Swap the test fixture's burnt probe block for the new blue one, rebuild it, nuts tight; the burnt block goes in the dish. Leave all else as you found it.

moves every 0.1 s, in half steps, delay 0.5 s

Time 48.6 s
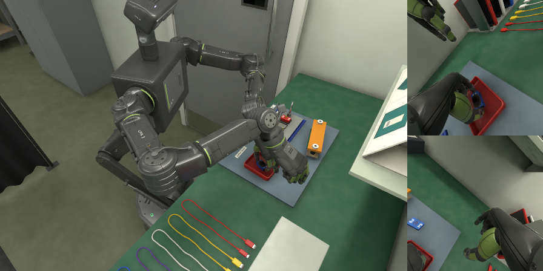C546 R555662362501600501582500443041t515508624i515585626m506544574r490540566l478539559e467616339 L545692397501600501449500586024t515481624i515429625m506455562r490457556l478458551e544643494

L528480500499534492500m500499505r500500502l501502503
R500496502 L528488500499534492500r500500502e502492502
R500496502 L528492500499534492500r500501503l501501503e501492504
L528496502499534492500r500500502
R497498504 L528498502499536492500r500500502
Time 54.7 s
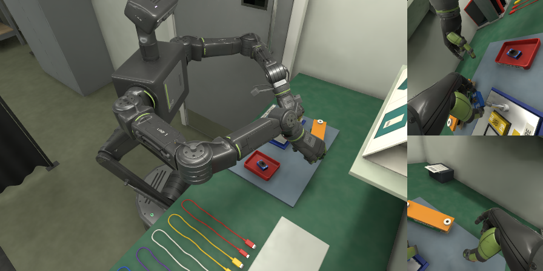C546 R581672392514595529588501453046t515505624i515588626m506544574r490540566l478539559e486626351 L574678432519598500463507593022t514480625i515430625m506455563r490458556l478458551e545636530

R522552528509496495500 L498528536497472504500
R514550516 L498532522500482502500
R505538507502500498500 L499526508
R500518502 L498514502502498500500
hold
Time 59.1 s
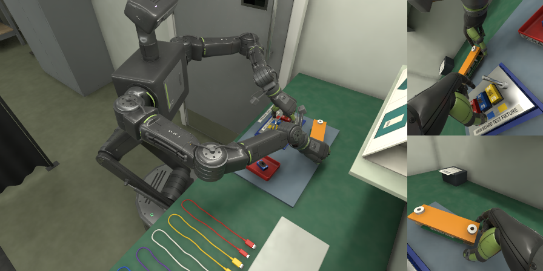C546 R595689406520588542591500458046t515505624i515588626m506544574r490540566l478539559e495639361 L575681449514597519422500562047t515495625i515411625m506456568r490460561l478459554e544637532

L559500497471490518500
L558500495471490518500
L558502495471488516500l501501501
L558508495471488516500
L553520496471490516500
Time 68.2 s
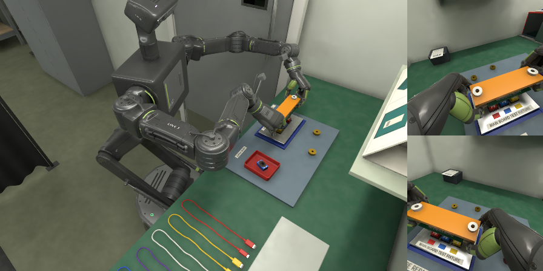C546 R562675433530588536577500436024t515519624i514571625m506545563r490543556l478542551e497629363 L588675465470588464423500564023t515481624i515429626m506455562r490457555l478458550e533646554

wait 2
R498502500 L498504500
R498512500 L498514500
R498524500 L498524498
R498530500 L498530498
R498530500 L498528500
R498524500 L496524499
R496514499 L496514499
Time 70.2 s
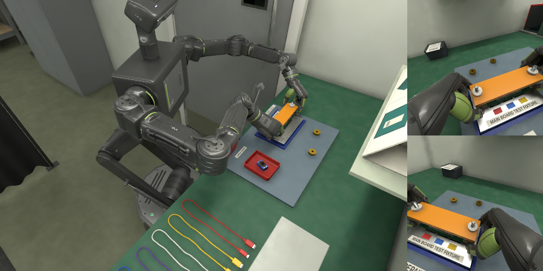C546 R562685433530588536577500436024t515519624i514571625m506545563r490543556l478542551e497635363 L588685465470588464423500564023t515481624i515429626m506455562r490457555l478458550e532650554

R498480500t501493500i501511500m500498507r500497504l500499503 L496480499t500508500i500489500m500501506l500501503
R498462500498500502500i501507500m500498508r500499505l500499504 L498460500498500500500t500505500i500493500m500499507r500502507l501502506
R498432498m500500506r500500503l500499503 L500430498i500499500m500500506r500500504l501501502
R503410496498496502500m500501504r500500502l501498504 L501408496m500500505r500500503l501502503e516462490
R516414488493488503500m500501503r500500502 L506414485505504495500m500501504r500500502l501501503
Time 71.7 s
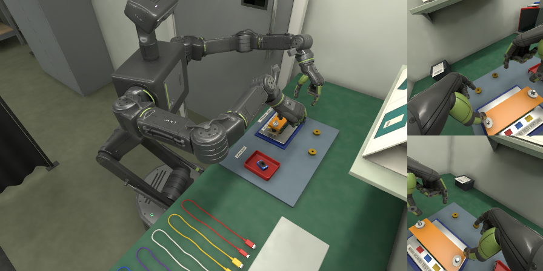C546 R575663425516595527592496462040t515509624i515585626m506544574r490541565l479539559e495620362 L596662456479595477431502572040t515491624i515415626m506456574r490459566l479461559e541639541

R545502475481468503500 L524500463511512483500
R542516476481470503500 L524516465510510485500
R536534477483474503500 L521532469510510487500
R523550485489482502500 L513548480508506491500
R511558492494490499500 L504560490e500520490
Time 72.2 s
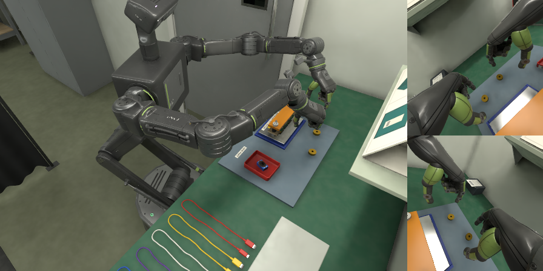C546 R588663418505599513600496492040t515509624i515585626m506544574r490541565l478539560e498619367 L604662446489599491440501580040t515491624i515415626m506456574r490460566l479461560e545635526

R500562498 L499564496500502498500e496528499
R496560499 L496560499
R496552499 L496550499
R498540500 L498538500
R498520500 L498520500
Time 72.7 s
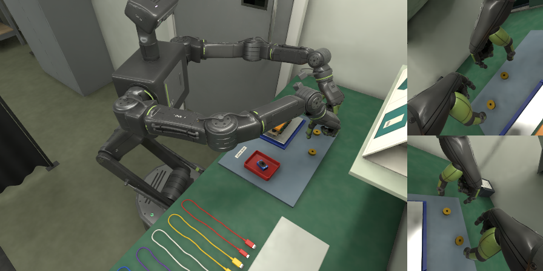C546 R597672412499600501599500515040t515509624i515585626m506544574r490541565l478539560e504624376 L610671439499600500447500585040t515491624i515415626m506456574r490460566l479461560e547635513

L496504499
hold
hold
R496510499t499505500i500497500 L496510499t500496500i500503500
R496526499 L496524499
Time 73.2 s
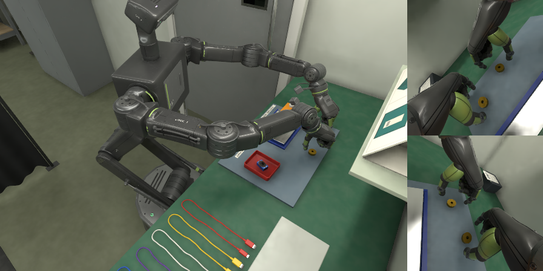C546 R598686411500600500599500516040t515509624i515585626m506544574r490541565l478539560e504632376 L610686439500600500448500585040t515491624i515415626m506456574r490460566l479461560e546643514

R496532499t500504500i500496500 L498530500t500496500
R496528499t500504500i500496500 L498526500t500496500i500504500
R498514500i500496500 L496516499i500504500
Rt500503500i500495500 Lt500497500i500505500
Rt500504500i500495500 Lt500496500i500506500
R496498499i500494500 Li500506500
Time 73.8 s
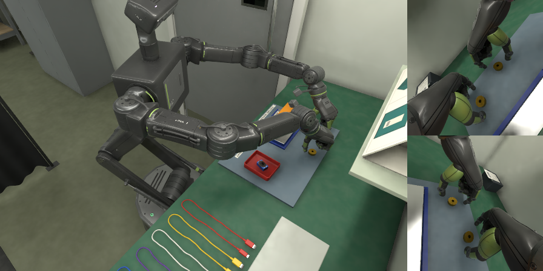C546 R597689411500600500599500516036t515512624i515583626m506544574r490541565l478539560e504634376 L610689439500600500448500585036t515488624i515417626m506456574r490460566l479461560e545644514

R496498499t500504500i500493500 Lt500496500i500507500
Rt500504500i500493500 Lt500496500i500507500
Rt500504500i500493500 Lt500496500i500507500
Rt500504500i500493500 Lt500496500i500507500
Rt500504500i500493500 Lt500496500i500507500
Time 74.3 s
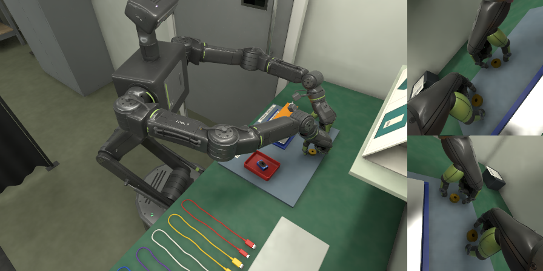C546 R597693411500600500599500516028t515517624i515576626m506544574r490541565l478539560e504636376 L610693439500600500448500585029t515484624i515423626m506456574r490460566l479461560e545646513

Rt500505500i501492500 Lt500495500i501508500
Rt500501500i500496499 Lt500499500i500504499
Rt500506499i501493498m500500499l501501499 Lt501494499i501507498r500500499l500500499
Rt501511497i502490496m500500497r500500497l501500497 Lt501489497i502510496m500500497r500500497l500500497
Rt501514497i502488496 Lt501487497i502511496
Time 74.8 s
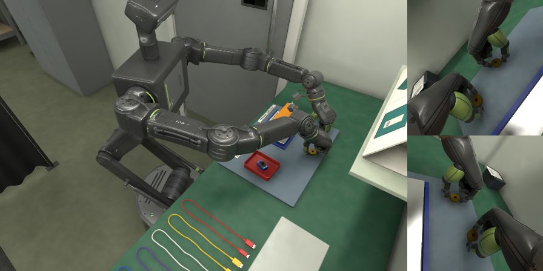C546 R597693411500600500599500516018t515522624i515567626m506544574r490541565l478539560e504636376 L610693439500600500448500585018t515478624i515433626m507456574r490460566l479461560e545646513

Rt501513497m500500497r500500497l501500497 Lt501486497i502512496m500500497r500500497
Rt501513497i502487496m500500497r500500497l501500497 Lm500500497r500500497l501499498
R496494499m500500497 L498494500m500500497l501499498
R496480499m500500497r500500497l500500498 L498480502t501489498i501511498m500500497r500500497l501499498
R498460500m500500497r500501497l500500498 L496458499t501493499i501507499m500500497r500500497l500500498
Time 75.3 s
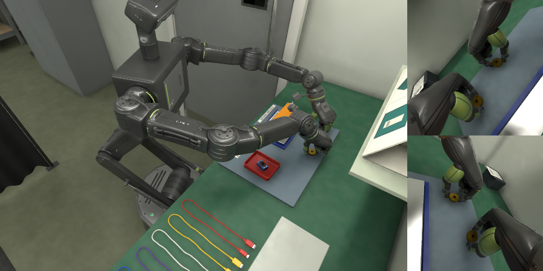C546 R597693411500600500599500516015t515523625i515562626m506544573r490541565l479539559e504636376 L610693439500600500448500585015t515477625i515437626m507456573r490460565l479461558e545646513

R496430499 L496428499m500500497r500499498l500500498
R494404501m500500497r500501497l500501498 L494404501e507454497
R480394511500504500500 L486394512500502500500i501509497r499498500e504448513
R462402522500508500500m500500497r500501498 L474402524500506500500t501491498i501510497r499498499l500499500e502458527
R439428537500512500500 L457428542500512500500t500489498i501510497m500499499l500499499e498478548
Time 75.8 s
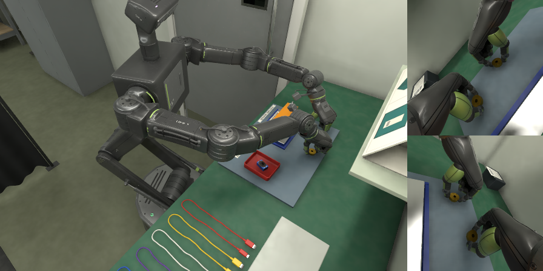C546 R597691411500600500599500516014t515524624i516562626m507544568r490540560l479539554e504634376 L610690439500600500448500585014t515476624i515437626m507456568r490460560l479460555e545645514

R421454550500516500500m500501498r499501499l500501499 L443454554500518500500t500487497i501511497m500499498r500499498e491492569
R412480557502518502500 L437478563500520500500t501486497i502512496l500500498e485502579
R412492559502520502500 L437492563500520502500i502513496m500500498r500499498
R414506555500518502500 L440506559502518502500
R423508548500516500500 L445510552502516502500l500499500
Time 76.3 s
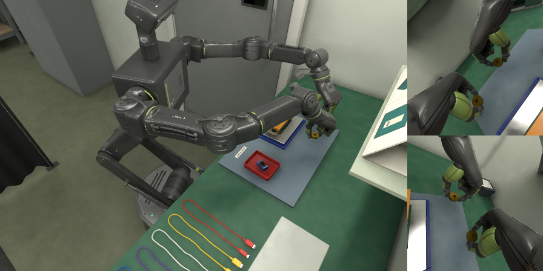C546 R594669414501600500599499513014t515524624i516562626m507544565r490542557l479540552e502622373 L607668441500600500450500586015t515477625i516437626m507456566r490458559l479459553e546635518

R444516535500512502500 L460516536500512502500
R466518521500508502500 L474520520500508500500
R485512508 L489512508
hold
L496496497500500502500
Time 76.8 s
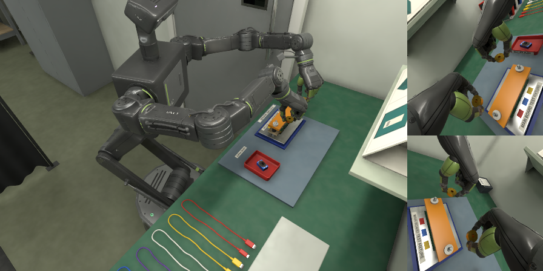C546 R569663430501600500600499495015t515524624i516562626m507545563r490542556l478541551e499613369 L590663459501600500467500594015t515476624i516438626m507455563r490457556l478459551e541636542

hold
L498498500
hold
R500498500 L498498498
R500500500 L497500495
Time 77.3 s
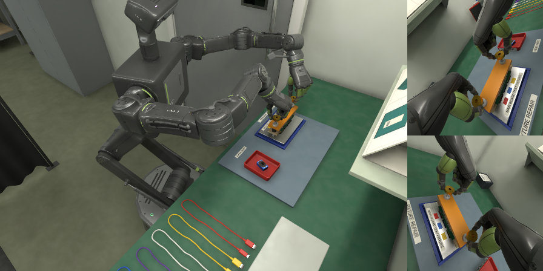C546 R563667434500600500599500490015t515524624i516562626m507545563r489542556l478541551e499613371 L586666463500600500471500596015t515476624i516438626m507455563r490457556l478458551e539638546

R500504500 L496502497
R498508500 L496506497
R498508500 L498506500
R498508500 L498506500
R496508499 L498506500
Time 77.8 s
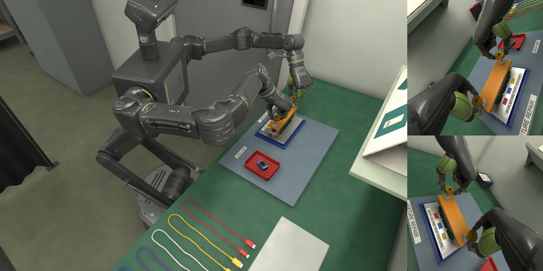C546 R563667435500600500600500490015t515524624i516562626m507545563r489542556l478541551e499613371 L586666463500600500471500596015t515476624i516438626m507455563r490457556l478458551e539638546

R496508499 L496506499
L496504497
L498504498
L496496499
R496496499
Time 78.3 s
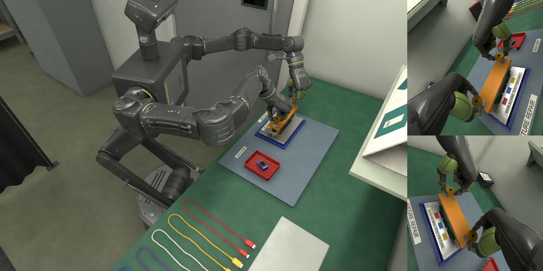C546 R564669435500600500600500490015t515524624i516562626m507545563r489542556l478541551e500614371 L586668463500600500471500596015t515476624i516438626m507455563r490457556l478458551e539639546

L498494500
hold
hold
hold
R508498513500492500500t502511498i501489497l500501500 L515494494500492498500t501489498i501511497
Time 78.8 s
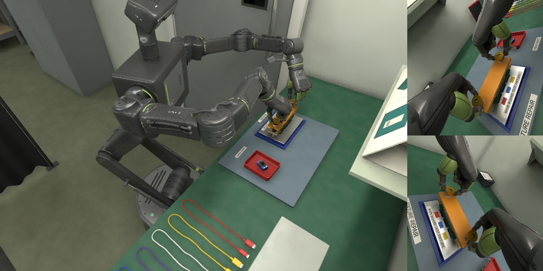C546 R564670435500600500600500490014t515525624i516563626m507545563r489542556l478541551e500615371 L586670463500600500471500596014t515476624i516438626m507455563r490457556l478458551e538640546

R522498526500484500500t501505499i500495499 L532496487500484498500t501495499i501504499
R539498522500482498500t502501500i500502500l500499500 L537498472500482498500t498499499i500498500
R554500507500482498500t501499499i499509501l500499500 L531500456500482500500t498499499i499493501
R549500488500482500500t499497500i500510501 L510502449500482500500t503501500i499491501
R531498473502482500500t498488500i500517501m500499504r500499504l501500502 L489500454500482500500t504511500i499483500m500501504r500502503l501502502
R505496470500482498500t497486500i500513500m500498507l501499503 L470496473500482500500t504512500r500501503l500501503
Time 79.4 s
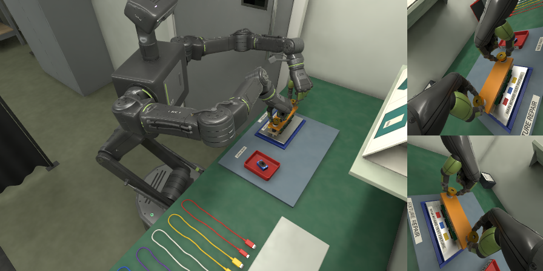C546 R565670436500600499600500494015t513522625i516560625m507545563r489543556l478541551e500615372 L587669462500600500468500595016t519479625i516440625m507455563r490457556l478458551e539640545

R484496473500482498500t498490500m500498508r500498507l502498504 L462496496500482500500t505512500m500500506r500502506l501502505
R464498482500482500500t497489500m500500506l501499505 L464498523500480500500t505512500i500497500m499500506l500501503
R452500494500480500500t498487500m499501505r500500504 L471500540502480500500t504514500m499500506
R454500511500480500500t501487500r500500502l500500503 L488500547502480500500t499514500m500501505r500500502l500500502
R464500525500482500500r500500502 L505502541500482500500t497505500m500500503r500500502
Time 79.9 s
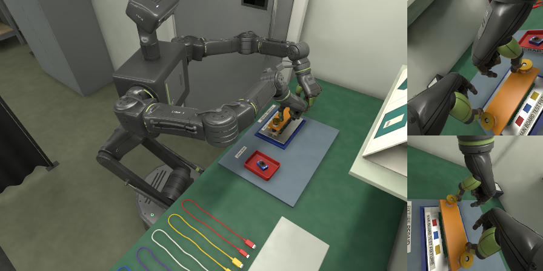C546 R576670435500600500599500513026t517519624i516576626m507544566r490542559l478540553e502618373 L592670452500600500451500587026t512482624i515424626m507456566r490458558l478459553e542639537

R485502532500482500500t501504500m500500501l500500502 L524502526500482500500t497493501r500500502
R504500535500482502500t501508500r500500502 L535500508502482500500t497490501r500500502l501500502
R522498528t501508500 L536500488502486500500e512490476
R534498518t501506500l501500500 L531498473500490500500t499495500r500500502
R538498500500500498500t499508500 L514494462t502493500r500501501l500501501
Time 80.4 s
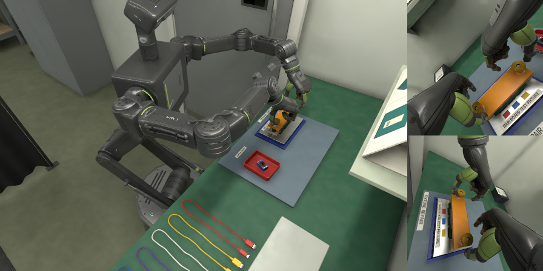C546 R567670434501600500596499529039t514507624i516578625m506544574r490541564l478539558e498619366 L587669460500600500437500578041t518495624i515421626m506457573r490459563l478460557e539639545

R536498479t497509500 L497496457t504491499
R518498462t495507500 L475496464t508492500
R495498455t493503500 L459498477t511494500
R470498461 L449498500t513501501
R455498477t495495500 L455498525t509505501
